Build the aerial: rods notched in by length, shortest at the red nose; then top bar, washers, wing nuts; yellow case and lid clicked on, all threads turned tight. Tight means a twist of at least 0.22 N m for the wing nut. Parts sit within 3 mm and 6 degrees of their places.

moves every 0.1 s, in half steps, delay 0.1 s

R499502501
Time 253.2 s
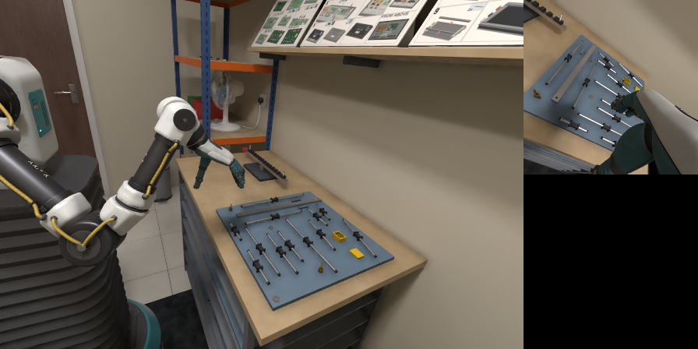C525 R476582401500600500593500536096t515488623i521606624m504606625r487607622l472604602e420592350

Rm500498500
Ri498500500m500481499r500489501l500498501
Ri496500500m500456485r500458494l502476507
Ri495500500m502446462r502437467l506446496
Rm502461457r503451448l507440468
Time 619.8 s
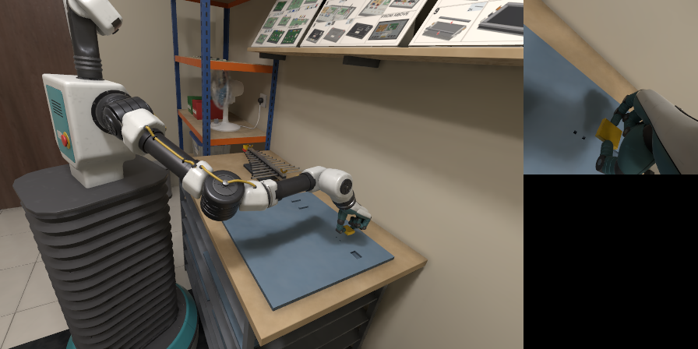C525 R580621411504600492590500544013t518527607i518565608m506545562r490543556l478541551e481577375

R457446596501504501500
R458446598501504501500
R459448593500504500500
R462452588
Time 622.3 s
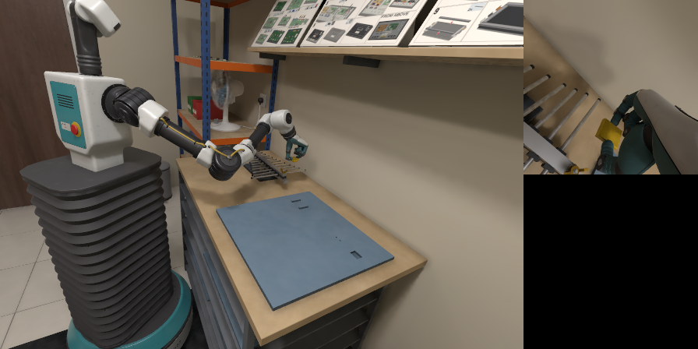C525 R547603507506600492581500558013t518527607i518565608m506545562r490543556l478541551e477587438

hold
hold
hold
hold
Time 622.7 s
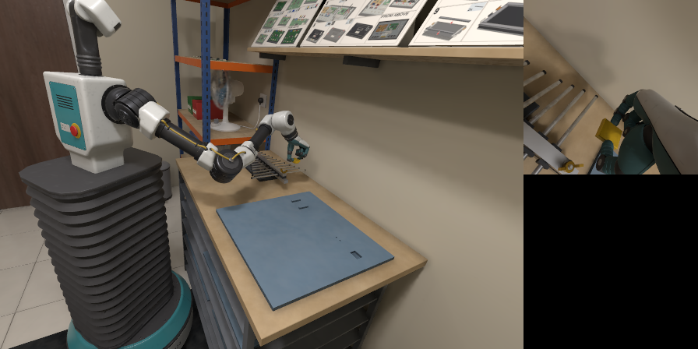C525 R547603506506600493581500559013t518527607i518565608m506545562r490543556l478541551e477587438

hold
hold
hold
R489502512
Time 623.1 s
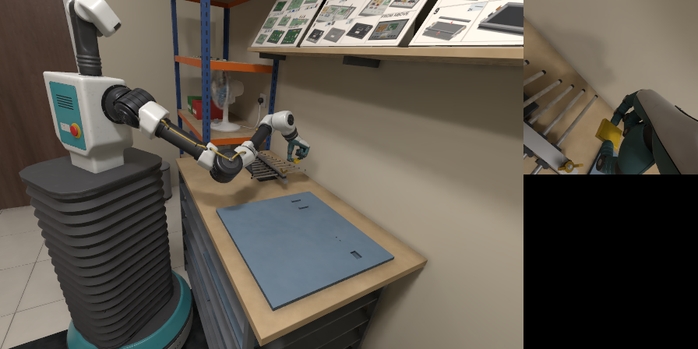C525 R548603506505600493581500558013t518527607i518565608m506545562r490543556l478541551e477587438

R476502529
R458504554500502500500
R447504571500504500500
R438504587500504500500
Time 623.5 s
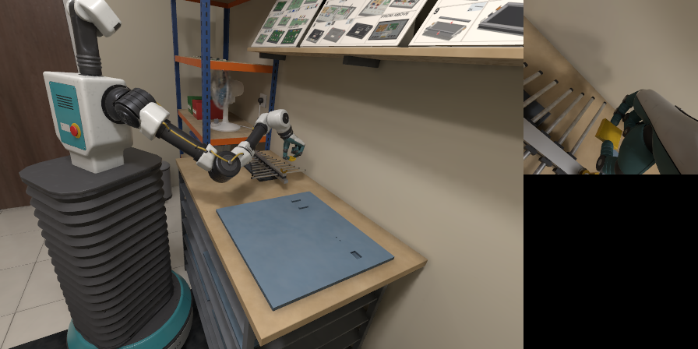C525 R542603514505600493582500558013t518527607i518565608m506545562r490543556l478541551e474591444

R435504590500504500500
R434504589500504500500
R434504589500504500500
R437504589500504500500
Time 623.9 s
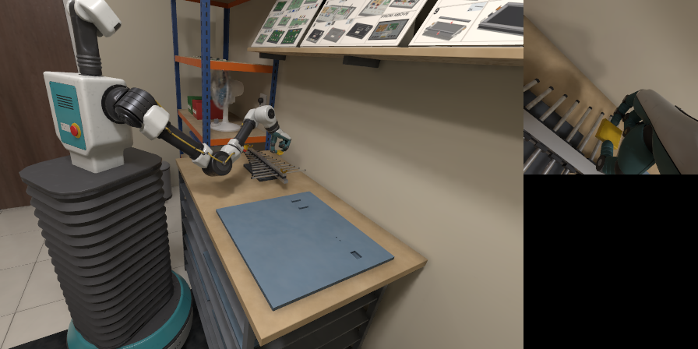C525 R528603533505600493583500555013t518527607i518565608m506545562r490543556l478541551e464598467

R435504590500504500500
R435504590500504500500
R434504591500504500500
R435504590500504500500
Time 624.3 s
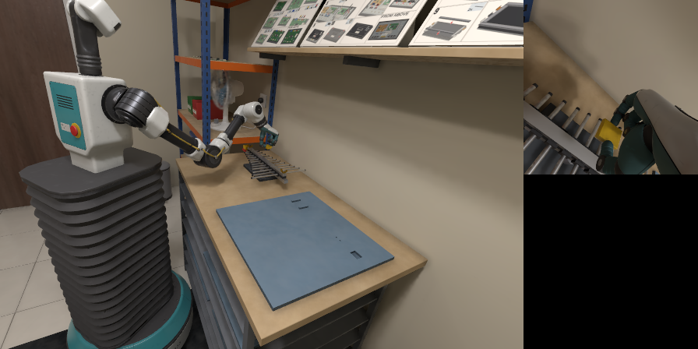C525 R515604552505600492585500553013t518527607i518565608m506545562r490543556l478541551e451598487

R435504587500504500500
R435504590501506501500
R435504590
R434508591501504499500
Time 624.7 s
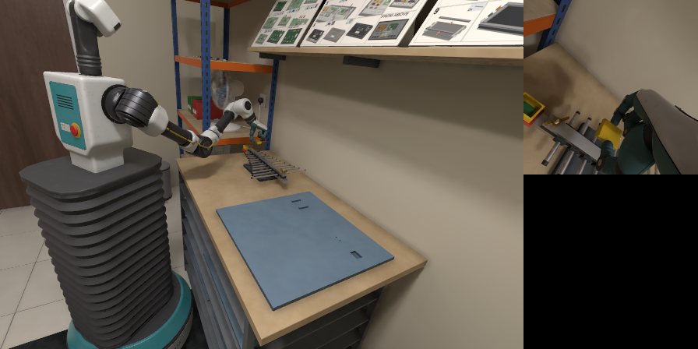C525 R502604571504600492587500550013t518527607i518565608m506545562r490543556l478541551e439593502

R436514586501504499500
R442530577
R457544558501504501500
R474550531
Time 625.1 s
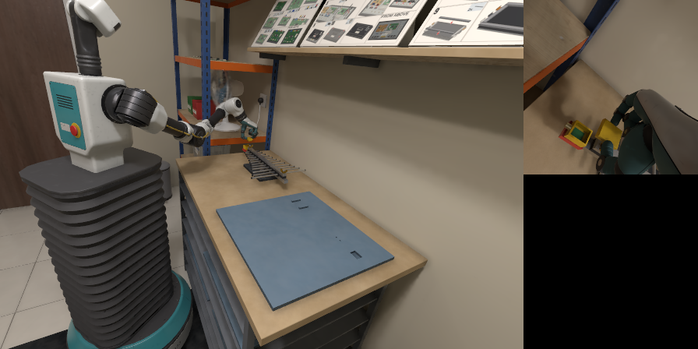C525 R490608589504600492588500548013t518527607i518565608m506545562r490543556l478541551e429584512

R492540509
R501524496
hold
hold
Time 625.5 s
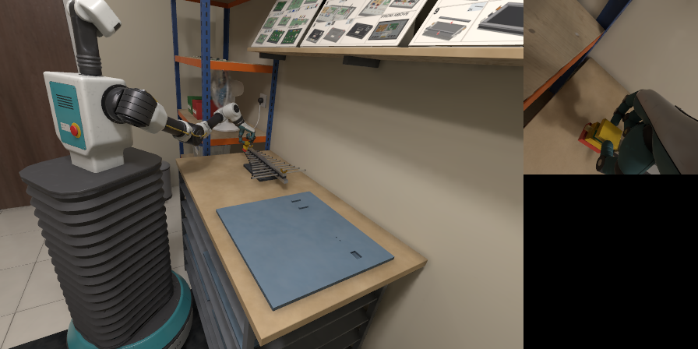C525 R488615592504600492588500547013t518527607i518565608m506545562r490543556l478541551e427583513

hold
R500504494
R503506494500500503500
R503510494
R503510494500498503500
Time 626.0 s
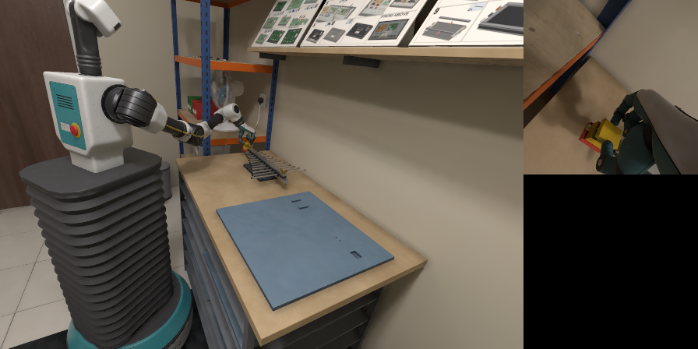C525 R488615592503600492588501547013t518527607i518565608m506545562r490543556l478541551e427583513

R500514494
R501514493
R501514493
hold
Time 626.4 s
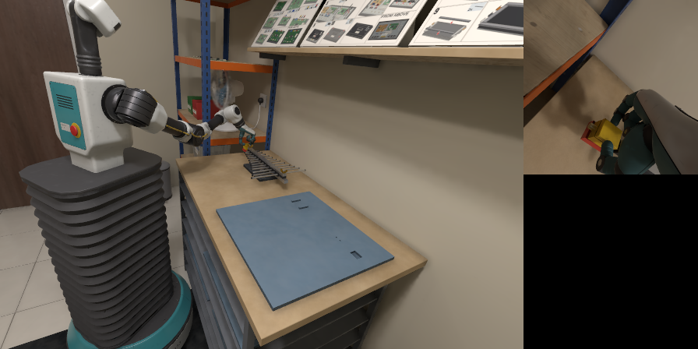C525 R488618592502600492588502548013t518527607i518565608m506545562r490543556l478541551e428584512

R500500494
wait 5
Rt499506497i501492496
Rt500502499i501497499
Rt500499500i500501500
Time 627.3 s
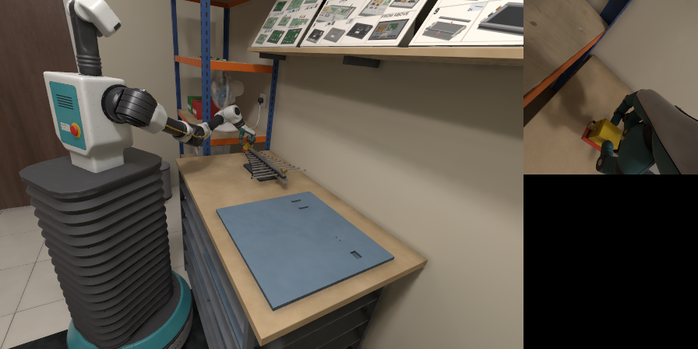C525 R488618592502600492588502548013t518527607i518565608m506545562r490543556l478541551e428584512

Rt500496500i500503500
Rt499495500i499504499
Ri499503500
Rt499500500i500503500m500499504r500499504l500500502
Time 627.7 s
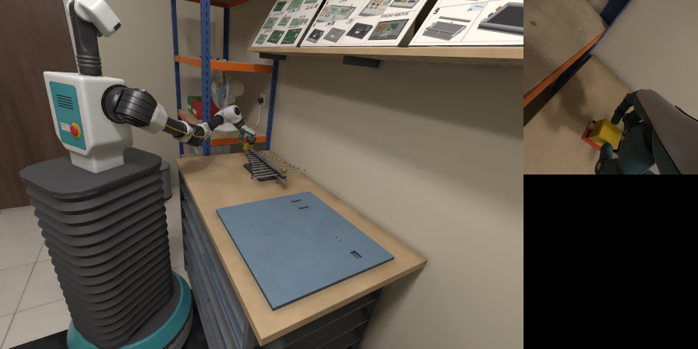C525 R488618591502600492588502548020t517523607i518569608m506545562r490543556l478541551e428584512

Rt500501500i500501500m500498507l500499503
R501500496m500498507r500498507l501498506
R501494496m500500506l500499504
R501488496503500500500m500500505r500500503l500500503
